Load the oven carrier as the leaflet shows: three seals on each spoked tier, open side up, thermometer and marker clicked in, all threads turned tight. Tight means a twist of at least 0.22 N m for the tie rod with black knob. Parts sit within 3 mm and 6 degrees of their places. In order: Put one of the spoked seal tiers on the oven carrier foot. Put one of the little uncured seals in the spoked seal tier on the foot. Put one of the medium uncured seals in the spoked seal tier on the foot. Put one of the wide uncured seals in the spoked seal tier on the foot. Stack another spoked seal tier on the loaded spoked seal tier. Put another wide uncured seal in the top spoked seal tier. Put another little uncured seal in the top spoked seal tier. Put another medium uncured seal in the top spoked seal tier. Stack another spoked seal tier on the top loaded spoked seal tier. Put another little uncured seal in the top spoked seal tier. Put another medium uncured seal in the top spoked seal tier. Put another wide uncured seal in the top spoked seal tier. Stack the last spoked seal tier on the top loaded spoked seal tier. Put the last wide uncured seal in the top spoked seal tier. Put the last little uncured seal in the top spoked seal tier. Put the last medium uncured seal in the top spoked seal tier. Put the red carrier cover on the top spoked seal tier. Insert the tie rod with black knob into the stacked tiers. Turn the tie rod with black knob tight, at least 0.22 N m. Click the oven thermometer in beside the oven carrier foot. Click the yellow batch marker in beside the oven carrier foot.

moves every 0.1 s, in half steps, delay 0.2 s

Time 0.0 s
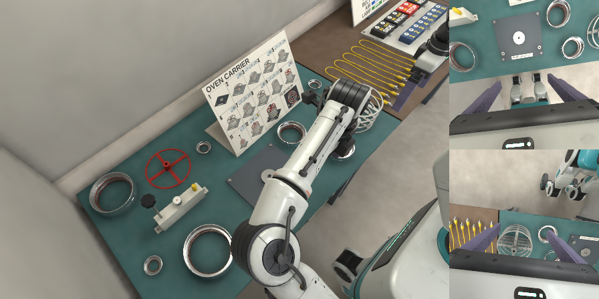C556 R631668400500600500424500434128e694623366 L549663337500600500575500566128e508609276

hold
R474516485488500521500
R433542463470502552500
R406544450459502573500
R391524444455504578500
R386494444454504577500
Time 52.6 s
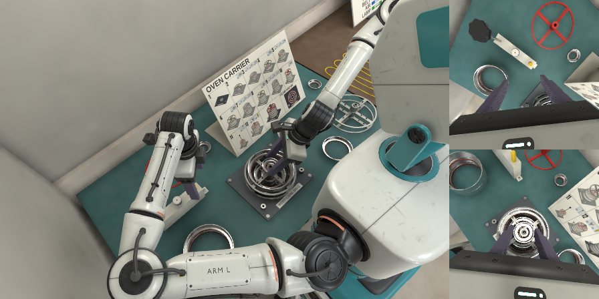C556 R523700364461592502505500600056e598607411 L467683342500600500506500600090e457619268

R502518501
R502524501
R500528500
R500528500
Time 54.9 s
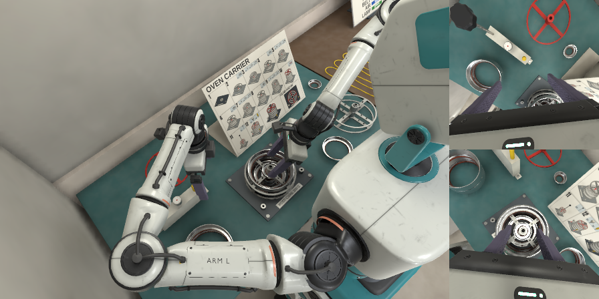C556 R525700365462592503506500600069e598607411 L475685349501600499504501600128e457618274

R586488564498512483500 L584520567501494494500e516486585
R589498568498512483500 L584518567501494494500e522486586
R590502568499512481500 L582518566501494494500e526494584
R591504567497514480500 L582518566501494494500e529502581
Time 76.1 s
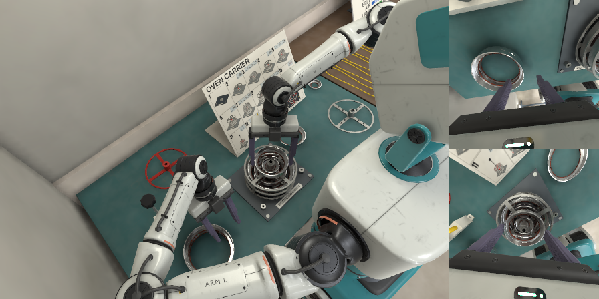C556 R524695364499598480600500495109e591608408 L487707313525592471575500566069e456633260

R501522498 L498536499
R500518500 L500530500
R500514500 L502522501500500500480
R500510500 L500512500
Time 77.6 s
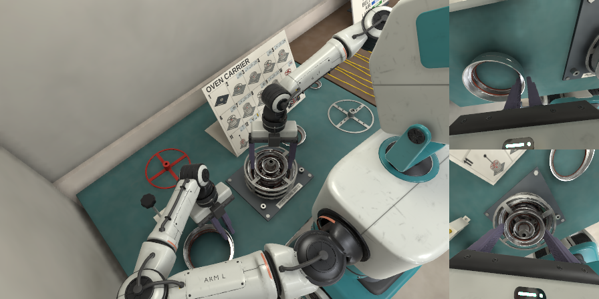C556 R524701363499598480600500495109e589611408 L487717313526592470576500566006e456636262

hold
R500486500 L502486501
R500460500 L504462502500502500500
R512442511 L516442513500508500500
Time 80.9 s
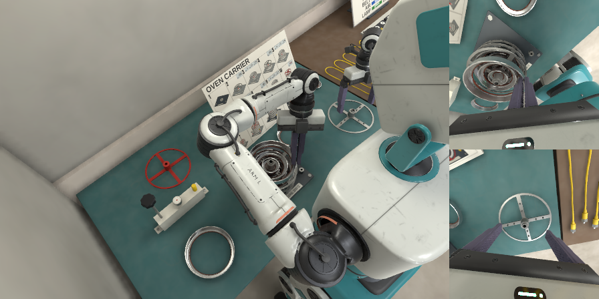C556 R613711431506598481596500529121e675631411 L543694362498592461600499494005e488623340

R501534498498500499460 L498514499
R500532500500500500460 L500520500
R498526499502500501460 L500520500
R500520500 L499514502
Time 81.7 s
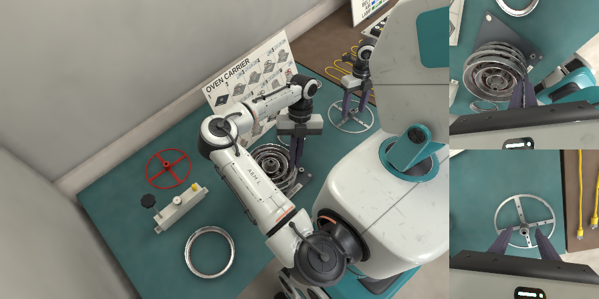C556 R613721431506598481596500529057e673633412 L543700362498592461600500494005e488625340

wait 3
R500500500500500500460 L500500500500500500510
R500500500500500500460 L500500500500500500509
R500500500500500500460
hold
R500500500500500500460
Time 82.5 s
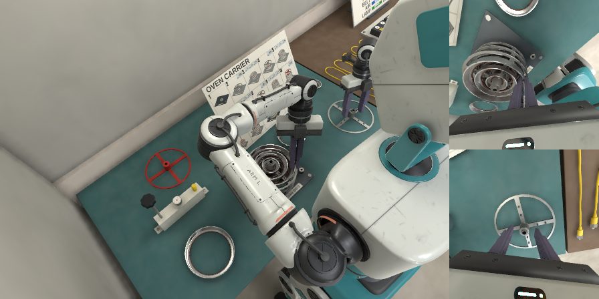C556 R613720431506598481596500529057e673633412 L543700362498592461600500494005e487626340

R500500500500500500476
hold
hold
R498488499 L500486500
R496464495 L500464500
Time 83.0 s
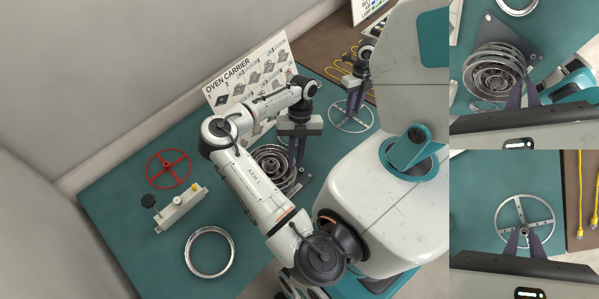C556 R613720431506598481596500529023e673633412 L543700362498592461600500494014e488626340

R481442485 L491448491500498500500
R460432469 L474444473500496500500e473464470
R440432455 L456460454500492500500
R432438448498498499500e457464520 L442488440500488500500
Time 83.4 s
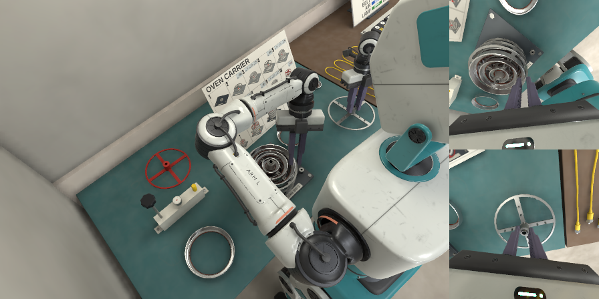C556 R610712429506598481596500529023e674631411 L542692360498592461600500495014e487622339

R427446445e450460521 L433510430498486499500
R425450444 L432520428498486499500
R424452442499498502500 L432522428497484501500
R424456442 L433522430497484501500
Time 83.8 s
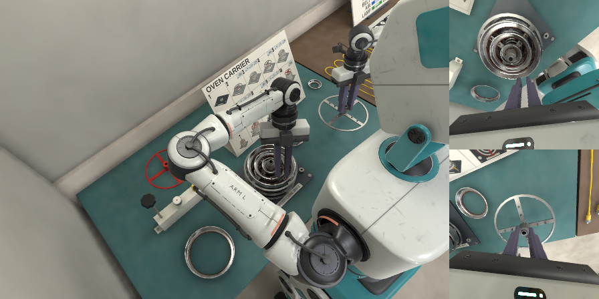C556 R595699417507598481595499530023e665624415 L528690347502592462600500504014e473619325

R422458443 L433524430499484502500e451514404
R422460443 L433524430500486500500e460512397
R421462440500498500500 L431522429500486500500
R421466440e414462500 L432522428497486501500
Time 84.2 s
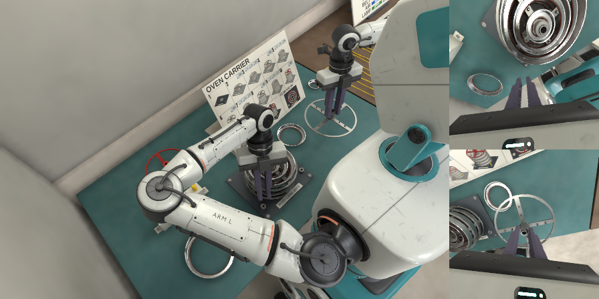C556 R578689405506598481595500531023e651617419 L514695332506592462599500516014e461623305

R419470439e412464494 L435526431497486501500
R419472439e413472490 L435530434499486502500
R420476437499498502500e413478485 L442534440499488502500
R417480438e411480480 L454542451499490502500
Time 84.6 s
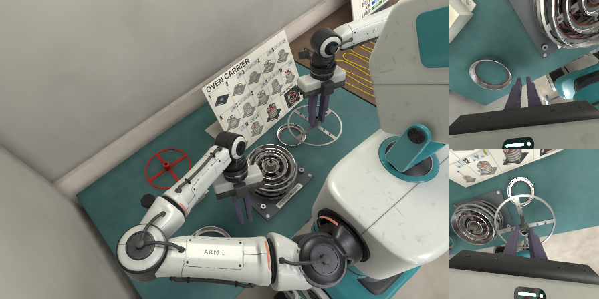C556 R561682391507598482595499532023e632608419 L499701316511592463596499527014e455627280

R417484438e409484474 L469544468499494502500
R417488438e410488468 L483540484
R417492438499498502500e412494465 L494528494
R419498439e414500461 L498512499
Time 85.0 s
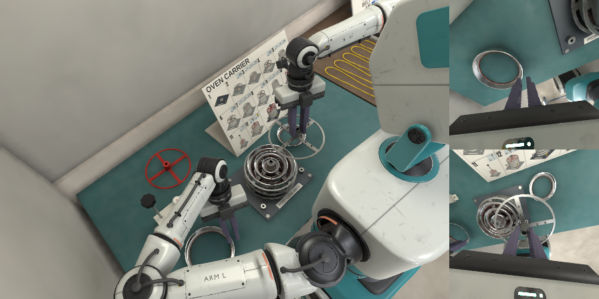C556 R543678377507598482595499533023e611604415 L491710307513592463594500534014e456633263

R431514447e427506463
R450534462
R470544480499500502500
R488542493
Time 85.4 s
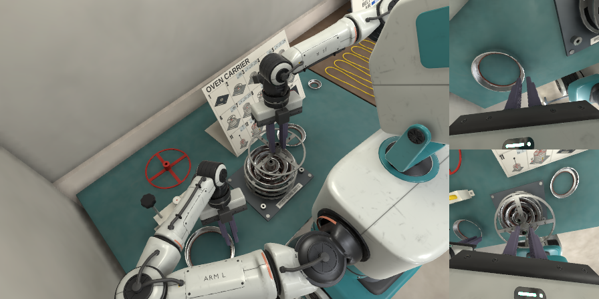C556 R527680365507598482594499533023e593604406 L490712307513592463594500533014e456634263

R498528499
R502512501
hold
hold
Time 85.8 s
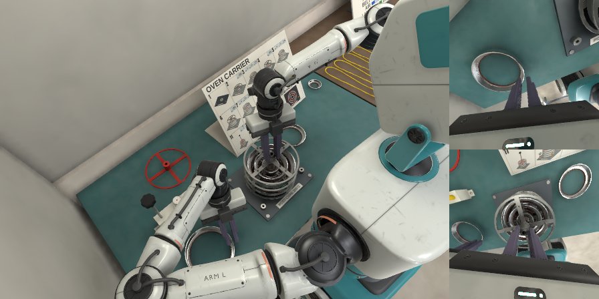C556 R524687363507598481594500534023e588608405 L490712307512592463594500533014e456634263

hold
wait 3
R500502500 L502516501500498500514
R500508500 L501534503
R501512498 L499540502
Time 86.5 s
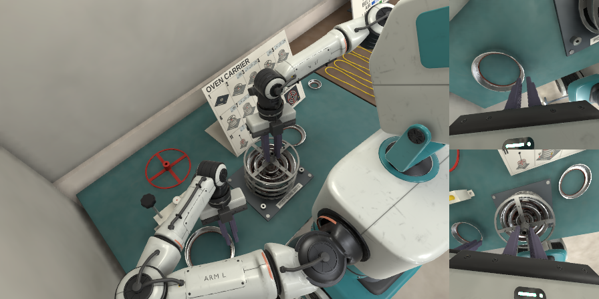C556 R524687363507598481594500533023e588608405 L490712307513592464594500533014e456634263

R501514498 L500536500501502498500
R500512500 L501528498
R500510500 L500522500500500500500
hold
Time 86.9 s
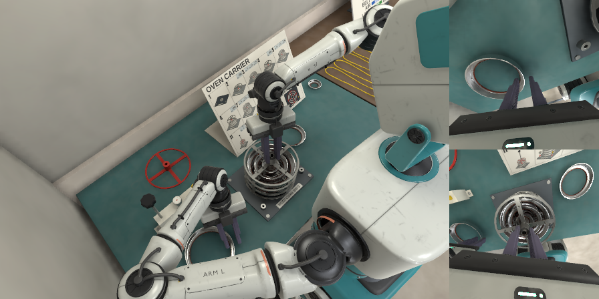C556 R524690363507598481594500533023e587609406 L490721307513592463594500533028e455637264

hold
L500500500
hold
R500502500500500500540 L500500500500500500472
R500502500500500500540
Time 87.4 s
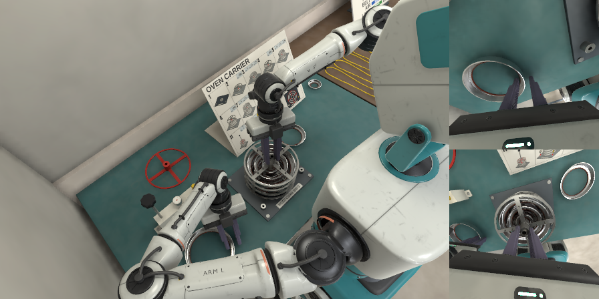C556 R524691363507598481594500533023e587609406 L490723307513592463594500534028e455638265

R500502500500500500540
R500500500500500500540
R500500500500500500535
hold
hold
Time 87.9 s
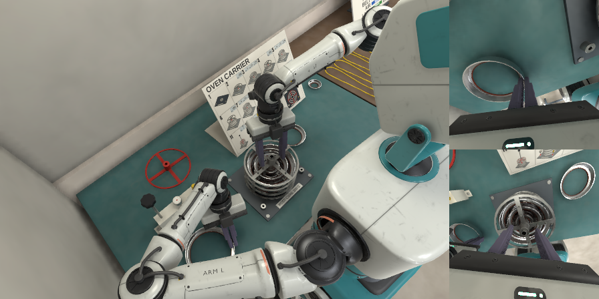C556 R524691363507598481594500533063e587610406 L490723307513592463594500533004e455638265

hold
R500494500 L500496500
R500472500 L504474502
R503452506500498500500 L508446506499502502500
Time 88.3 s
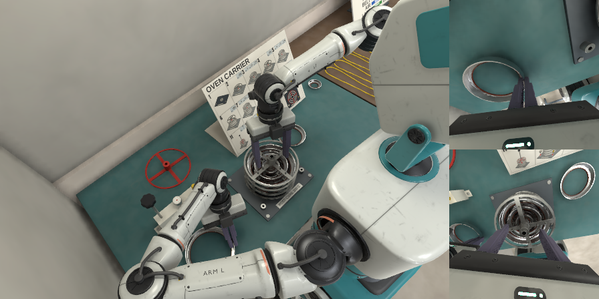C556 R524691363507598481594500533084e587610406 L490723307514592463594499534004e455638265

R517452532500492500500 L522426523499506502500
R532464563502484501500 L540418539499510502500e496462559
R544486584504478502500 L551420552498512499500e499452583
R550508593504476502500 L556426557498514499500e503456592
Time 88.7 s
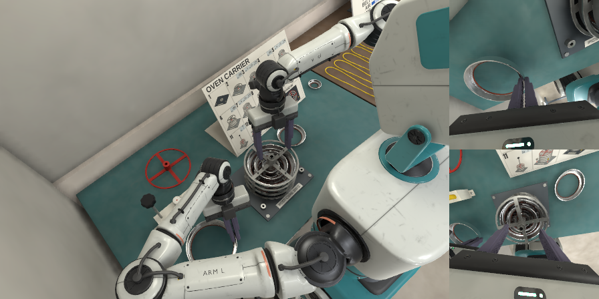C556 R527682368507598482593500537084e590606406 L494710310512592463595500531008e455635266

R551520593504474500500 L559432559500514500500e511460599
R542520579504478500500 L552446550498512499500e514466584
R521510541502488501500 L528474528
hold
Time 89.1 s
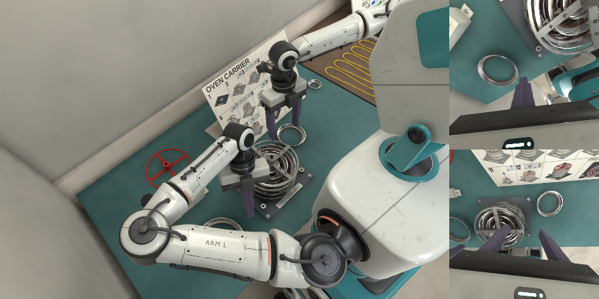C556 R537684387509599486584500554084e603608414 L506695322507592462598501521000e456625286

L497502496
R503500504 L496504498502498501528
R514506525500498500500 L492516498506490501500
R525512547502494501500 L483528493509482500500
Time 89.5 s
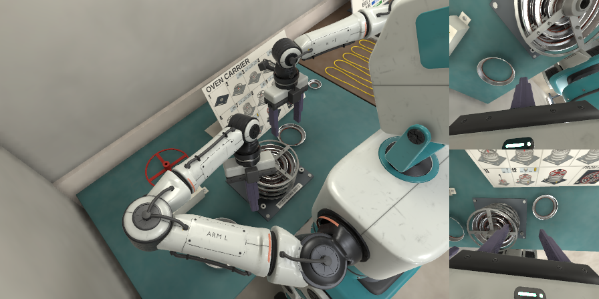C556 R538684390509599487583500557084e606609416 L508693324507592461598500519000e457623292

R535518566504492502500 L477536488511476501500
R542520579504492502500 L475538487513474505500
R547522586504490502500 L477536488513474505500
R548522589504488502500 L479536489512474507500
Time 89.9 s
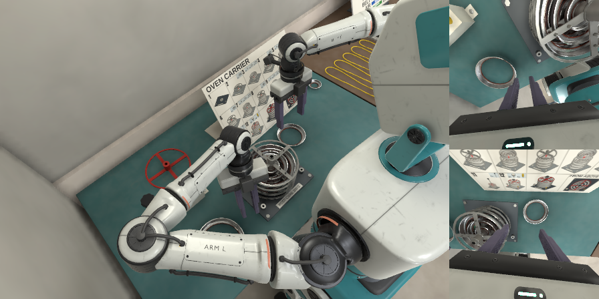C556 R545687402508599488580500560084e612611418 L504699323511594469594500533028e455626283

R546522588505488503500 L478540491512474507500
R546522588505488503500 L480540491512476507500
R546522588505488503500e542514506 L488536493507484504500
R548522589505488503500e538512505 L495530497503494504500
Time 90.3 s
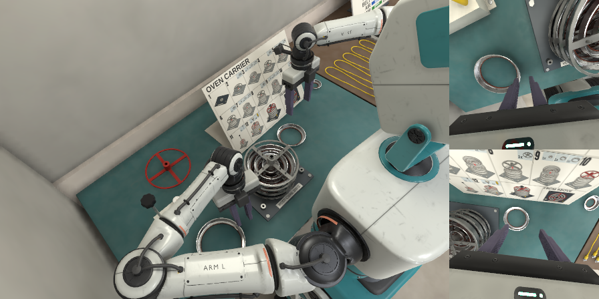C556 R555692421507599492574500567084e623616422 L499708320512597481586500551028e455631270

R548522589505488503500 L497518501501498503500
R546522588505488503500
R546522588504488505500
R546522588503488504500
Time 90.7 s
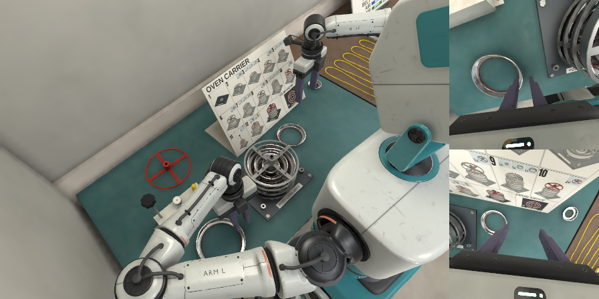C556 R565697440505600495568500574084e632620423 L498713320511598483583500556028e455633266

R546522588505488503500
R545524585505488503500
R545528585505490503500
R543534582503490504500
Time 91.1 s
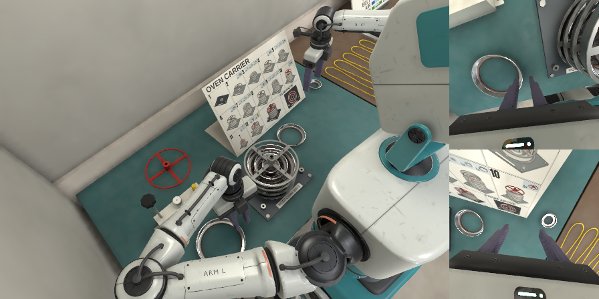C556 R575702459503600498561500580084e638625424 L498713320511598484583500556028e455633266

R535538566503490504500
R526540550504494502500
R514540530
R507534513
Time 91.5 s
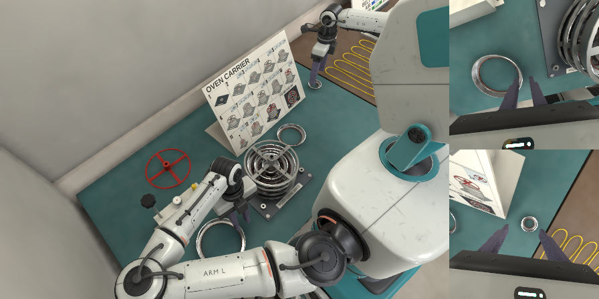C556 R584710475500600499555501584084e638630425 L498713320511598484583500556028e455633266

R503520504
hold
hold
hold
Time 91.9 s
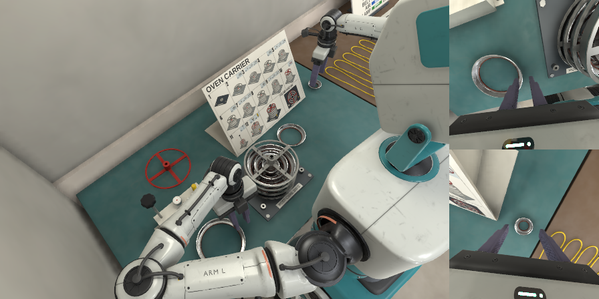C556 R585716478500600500554500584084e636634425 L498713320511598484583500556028e455633266

R499500502500498500500 L497506496
L495514493
R498500499 L495524493499500497500
L497530494
L497532496500500500500
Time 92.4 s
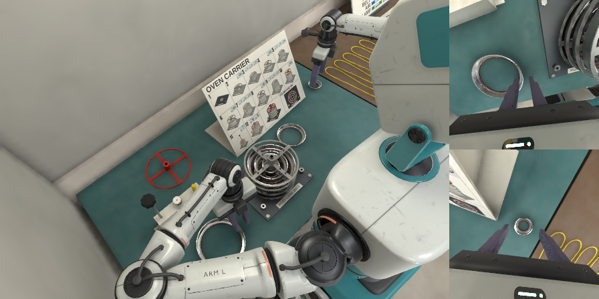C556 R585716478500600500554500584084e636634425 L497714319511598484583500556028e455634265

L500530500
L500524500
L500516500
L500508500
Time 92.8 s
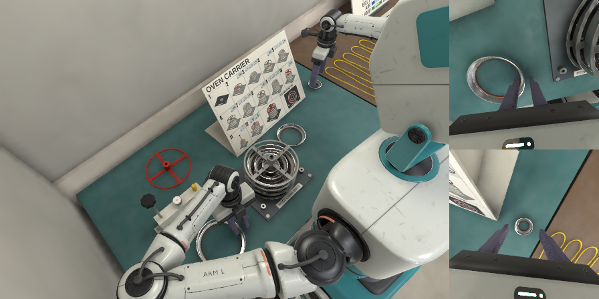C556 R585715478500600500554500584084e636634425 L497721318512598483583500556028e455637265

hold
L500500500
hold
L500500500500500500472
hold
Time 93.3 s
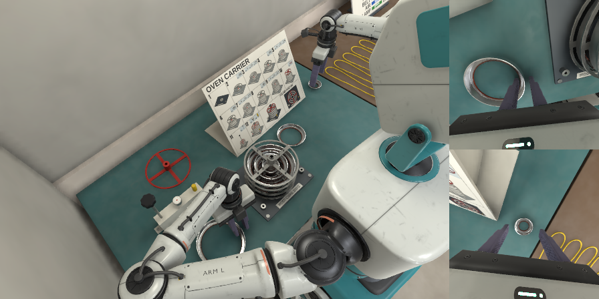C556 R585715478500600500554500584084e636634425 L497723318512598483583500556028e455637265

hold
hold
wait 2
L500496500
L502476501
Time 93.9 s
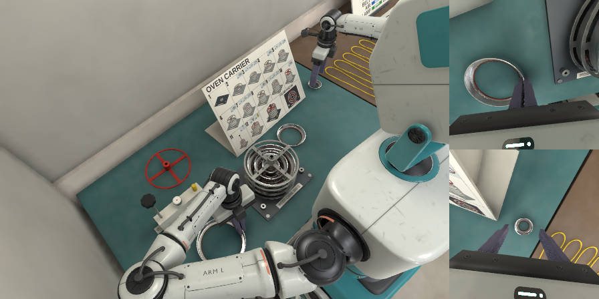C556 R585716478500600500554500584084e636634425 L497723318512598483583500556003e455637265

L505450503500502500500e502474501
L515428510499508502500e500464518
Re498492499 L524416519497514501500
L533410527497518501500
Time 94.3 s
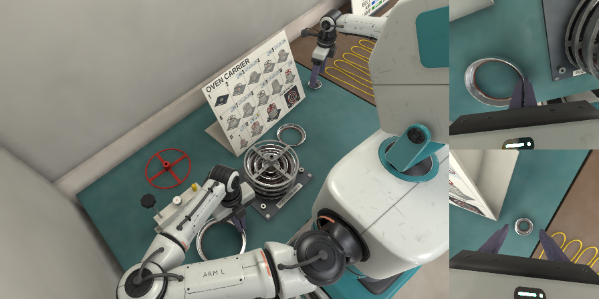C556 R585716478500600500554500584084e636634425 L497718319512598484583499555003e455635265

L538412531500520500500
L541414533500520500500
L542416536500520500500
L545418540500522500500
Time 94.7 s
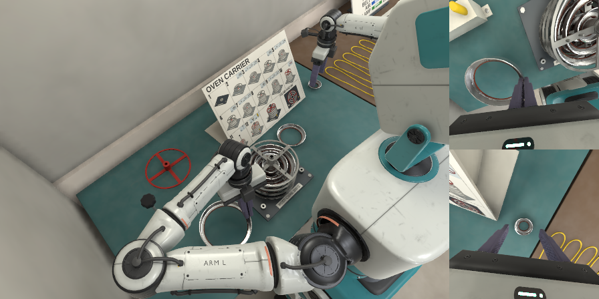C556 R585715478500600500554500584084e636633425 L504699324509598482590500544003e455626275

L548420541498522499500
L551426545498522499500
L552434551500522500500
L558446558502522501500e546454583
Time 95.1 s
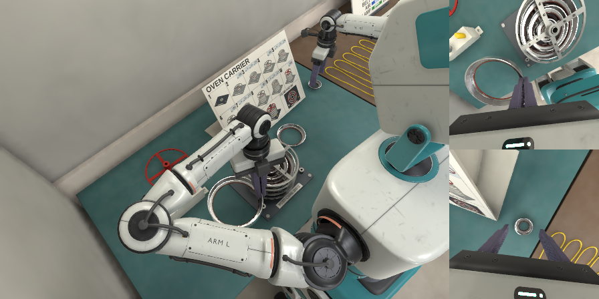C556 R585715478500600500554500584084e636633425 L514681332506598480596500529003e459616290

L564462563502522501500e552464589
L566488567500522500500e556480591
L564514570500520500500e559496590
L561534569502518501500e557508585
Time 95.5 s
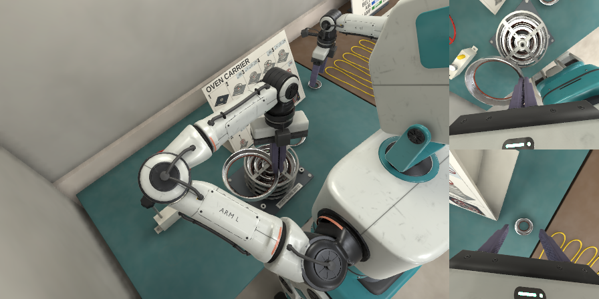C556 R585715478500600500554500584084e636633425 L526669345503598480599500513003e468606309

L556546561502518501500e552516573
L540556544503512499500
L521560525502506501500
L506550510
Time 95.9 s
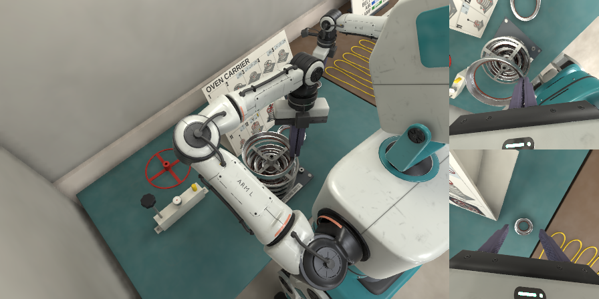C556 R585715478500600500554500584084e636633425 L540675359500598479600500497003e481608328

L500536504
L499520502
hold
hold
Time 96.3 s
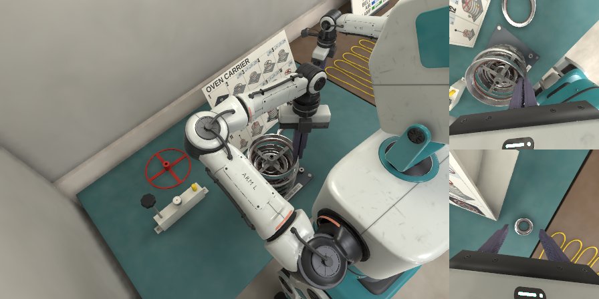C556 R585716478500600500554500584084e636633425 L543686362499598479600500495003e483613332

hold
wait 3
R499514497 L500502500
R499528497 L498508499
R499534497 L498516499
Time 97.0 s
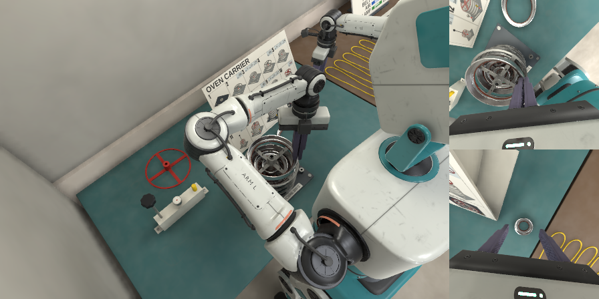C556 R585716478500600500554500584084e636633425 L543687362499598479600500495003e483614333

R498530499 L500520500
R500524500 L500518500501500503500
R502518501 L500512500
R502510501 L500508500
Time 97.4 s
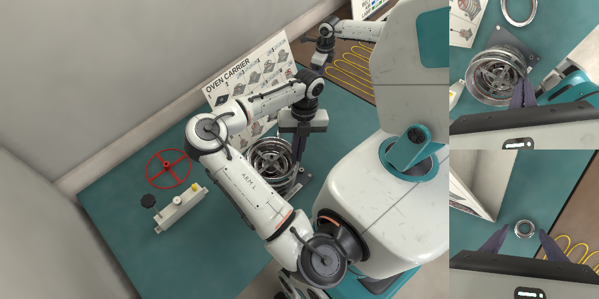C556 R585722478500600500554500584084e635636425 L543690362499598479600500495003e482615333

L500506500
hold
L500500500
hold
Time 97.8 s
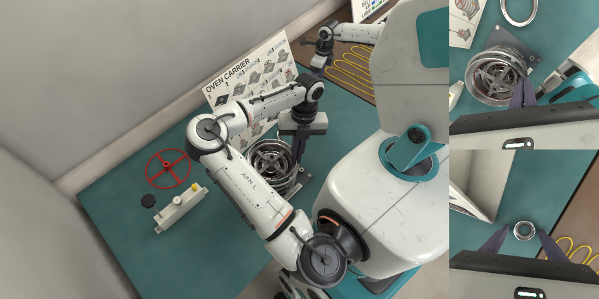C556 R585724478500600500554500584084e635637425 L543692362499598480600500495003e483616334

hold
R500500500500500500460 L500500500500500500540
R500500500500500500460 L500500500500500500540
R500500500500500500460 L500500500500500500540
L500500500500500500540
L500500500500500500527
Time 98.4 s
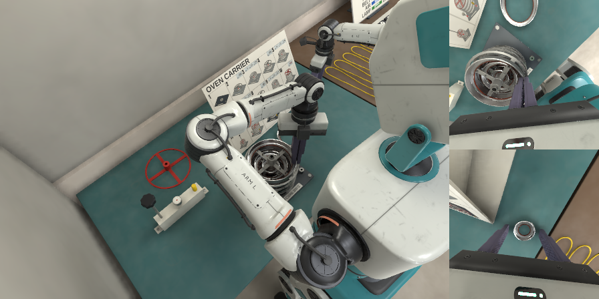C556 R585724478500600500554500584084e635637425 L543693362499598480600500495009e483616334

R500500500500500500460
R500500500500500500490
R500500500500500500490
R498486495500500500490 L500486500
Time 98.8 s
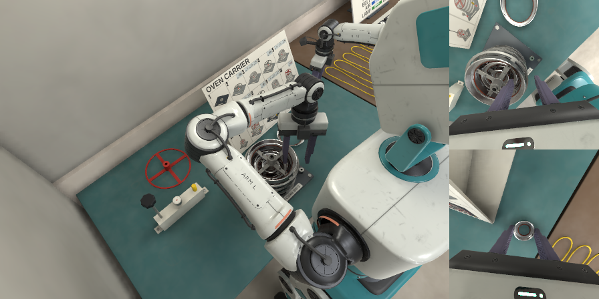C556 R585724478500600500554500584056e635637425 L543693362499598480600500495058e483616334

R499462486500498500500 L500460500
R495444466500496500500 L486442501501498498500e494470481
R489442435500492500500 L459438505503496499500e481470467
R484448410498490499500 L429450510503496499500e465482454
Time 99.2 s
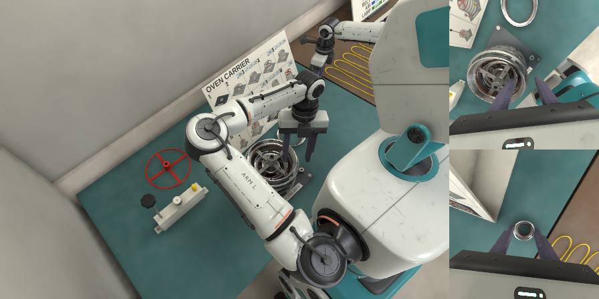C556 R585721477500600500553500585056e637635425 L543689362499598480600500495058e483615333

R484456398498490499500 L408472515503494499500
R483464396497490501500 L397492515504492500500
R482468398497488501500 L394502516504492502500
R478468396496488498500 L396506517504492502500
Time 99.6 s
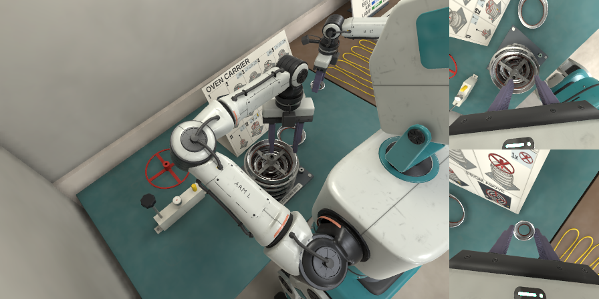C556 R582709459500600501548499588056e646628423 L529678365500598482600499498058e476611324

R474466396496488498500 L395508519505490503500
R469466397497488501500e488474498 L393512518506490501500e472512458
R463468399497488501500 L396516517506492501500
R459466401498488499500 L398520518505492503500
